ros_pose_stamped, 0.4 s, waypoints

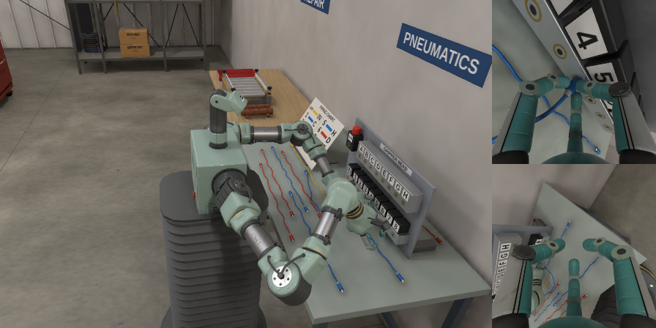R 450 -428 331, 61 0 -79, -79 0 -61, 31, tips 0 -24 147, 20 12 146, -20 12 146. L 699 -29 92, 80 1 -59, 59 1 80, 14, tips 0 12 141, 16 -6 144, -16 -5 143. Base. Camera -142 -1183 1112, 19 83 -52, 98 -20 4
right_pose: {position: {x: 0.4501, y: -0.4276, z: 0.3306}, orientation: {x: -0.668, y: 0.669, z: -0.230, w: 0.230}}
right_gripper: {position: 0.0310}
right_thumb: {thumb_x: 0.0000, thumb_y: -0.0236, thumb_z: 0.1468}
right_index: {index_x: 0.0203, index_y: 0.0119, index_z: 0.1461}
right_middle: {middle_x: -0.0203, middle_y: 0.0118, middle_z: 0.1461}
left_pose: {position: {x: 0.6990, y: -0.0293, z: 0.0919}, orientation: {x: 0.628, y: 0.634, z: 0.320, w: 0.317}}
left_gripper: {position: 0.0142}
left_thumb: {thumb_x: 0.0000, thumb_y: 0.0115, thumb_z: 0.1410}
left_index: {index_x: 0.0163, index_y: -0.0059, index_z: 0.1439}
left_middle: {middle_x: -0.0158, middle_y: -0.0046, middle_z: 0.1434}
base: {forward: 0.0000, left: 0.0000, turn_left: 0.000}

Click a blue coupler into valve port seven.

right_pose: {position: {x: 0.4525, y: -0.4257, z: 0.3276}, orientation: {x: -0.668, y: 0.669, z: -0.230, w: 0.230}}
right_gripper: {position: 0.0313}
right_thumb: {thumb_x: 0.0000, thumb_y: -0.0233, thumb_z: 0.1467}
right_index: {index_x: 0.0206, index_y: 0.0120, index_z: 0.1463}
right_middle: {middle_x: -0.0206, middle_y: 0.0121, middle_z: 0.1463}
left_pose: {position: {x: 0.6672, y: -0.0271, z: 0.1175}, orientation: {x: 0.628, y: 0.634, z: 0.320, w: 0.317}}
left_gripper: {position: 0.0265}
left_thumb: {thumb_x: 0.0000, thumb_y: 0.0211, thumb_z: 0.1452}
left_index: {index_x: 0.0199, index_y: -0.0109, index_z: 0.1461}
left_middle: {middle_x: -0.0194, middle_y: -0.0100, middle_z: 0.1459}
base: {forward: 0.0002, left: 0.0001, turn_left: 0.000}
